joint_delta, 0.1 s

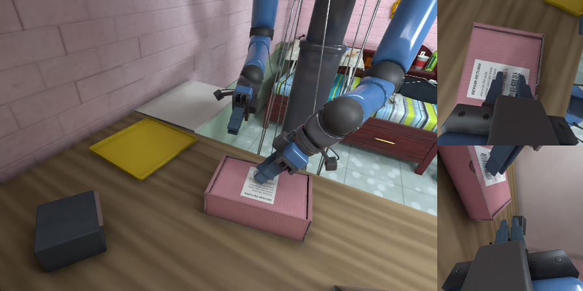R joints -9 -35 118 -21 -15 -68, 423 -184 941, 94 5 -34, 34 2 94, 8. L joints -21 15 83 31 -80 -67, 517 -74 892, 8 -57 -82, -100 -6 -6, 28. Torso joints 743. Base. Camera 992 -31 1300, -77 -26 -58, -35 93 5

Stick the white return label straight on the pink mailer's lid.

R502501498506502494540 L508503522504463514532 B500500500
